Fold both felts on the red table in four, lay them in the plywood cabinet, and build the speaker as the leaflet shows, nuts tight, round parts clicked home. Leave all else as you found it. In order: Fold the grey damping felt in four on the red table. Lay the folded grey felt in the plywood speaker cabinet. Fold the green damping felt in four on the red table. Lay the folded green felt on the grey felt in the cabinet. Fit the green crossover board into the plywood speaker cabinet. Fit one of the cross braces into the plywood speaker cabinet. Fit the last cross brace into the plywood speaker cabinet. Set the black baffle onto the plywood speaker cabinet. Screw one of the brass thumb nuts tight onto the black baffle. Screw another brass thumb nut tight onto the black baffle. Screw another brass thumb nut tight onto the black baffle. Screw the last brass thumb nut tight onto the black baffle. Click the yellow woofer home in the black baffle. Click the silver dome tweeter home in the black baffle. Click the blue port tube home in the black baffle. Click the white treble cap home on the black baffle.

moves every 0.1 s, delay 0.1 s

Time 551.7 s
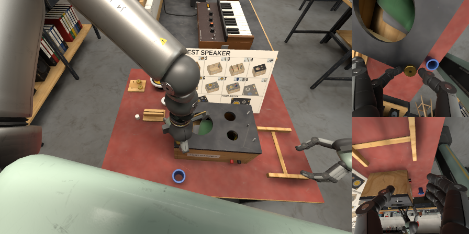C558 R607630285443582507488500401070t500455645i523544647m500543647r477543647e643554207 L504629305500600499542500409033t500526645i523401632m500475646r477402633e450510326

L499500499500445499500i500498498e496508504
L499500500500445500500
L499500499500445500500
L499499499501445500500r500496496
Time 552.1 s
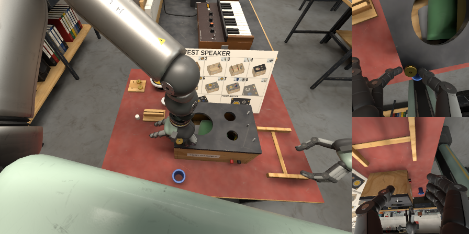C558 R607631285443582507488500401070t500455645i523544647m500543647r477543647e643554207 L504630305500600499596500470033t500526645i523398630m500475646r477402634e449513328

L499499499501445500500e499505502
L499499499500444500500
L499499499500444500500
L499500499500446500500e499506503
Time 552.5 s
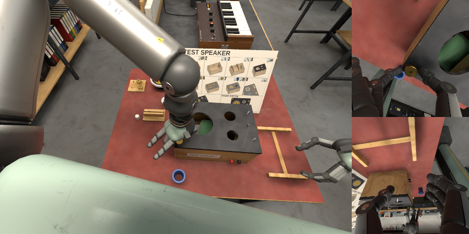C558 R607630285443582507488500401070t500455645i523544647m500543647r477543647e643554207 L504629305500600500586500552033t500526645i523398629m500475646r477403634e447516329

L499500500501446500500r500496496
L499500499501444500500
L499500499500445500500e498507503
L499499499500445500500
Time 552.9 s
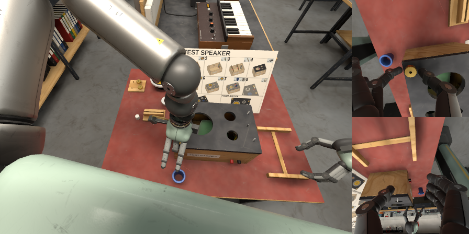C558 R607630285443582507488500401070t500455645i523544647m500543647r477543647e643554207 L504629305500600500520500598033t500526645i523398629m500475646r477403634e446519331

L499499499500445500500r500496497
L498499499500445500500e499506502
L498500499500445500500
L499499500501445500500r500496496
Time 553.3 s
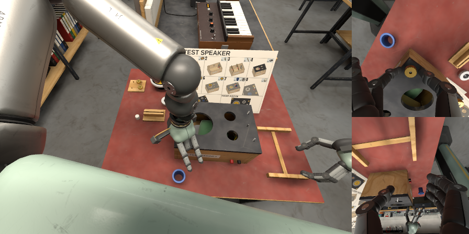C558 R607630285443582507488500401070t500455645i523544647m500543647r477543647e643554207 L504629305500600500441500581033t500526645i523398629m500475646r477401632e445522332

L499499499501445500500e499506502
L499500499500445500500r500496497
L499500499500445500500r500498498e499506502
L499499499500445500500r500497497
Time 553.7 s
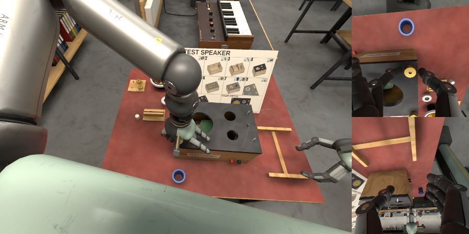C558 R607630285443582507488500401070t500455645i523544647m500543647r477543647e643554207 L504629305500600500401500510033t500526645i523398629m500475646r477399631e445524333

L499499499500446500500
L499500499501449500500e500505502
L499500499501468500500
L499499499500488500500
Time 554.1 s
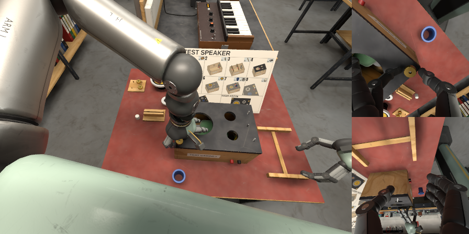C558 R607630285443582507488500401070t500455645i523544647m500543647r477543647e643554207 L504629305499600500421500439033t500526645i523398629m500475646r477398629e444527333

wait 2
Lt500498500m500501500
Lt500495500m500505500
Lt500492500m500508500
Lt500490500m500510500
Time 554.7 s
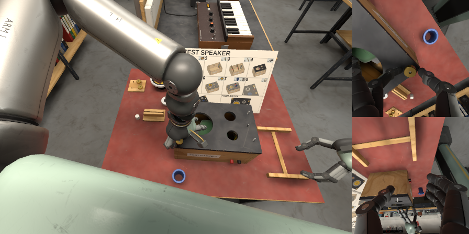C558 R607630285443582507488500401070t500455645i523544647m500543647r477543647e643554207 L504629305499600500424499435030t500525645i523398629m500476646r477397629e444527333

Lt500493497i500501501m500511496r500502502
Lt500483492i500506505m500526487r500505505
Lt500474486m500539476r500506505
Lt500474487i500506505m500539477r500506505
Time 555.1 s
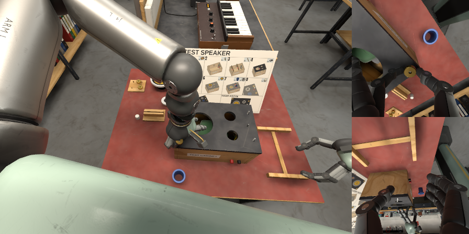C558 R607630285443582507488500401070t500455645i523544647m500543647r477543647e643554207 L504629305500600500424499435022t500521645i523399631m500481646r477399631e444527333

L498499500500502500500t500472487i500506505m500540477r500506505
L498499500500511500500t500473487i500507505r500506505
L498499500500522500500i500507505r500507505
L498499500500536499500
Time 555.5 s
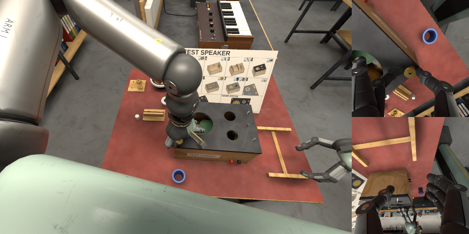C558 R607630285443582507488500401070t500455645i523544647m500543647r477543647e643554207 L504629304499600499419499441020t500520644i523407637m500481646r477406637e444527334

L498499500500547499500i500505503e500494498
L498499501500551500500r500503502
L499499501501551500500e504492497
L499499500500552500500i500503502
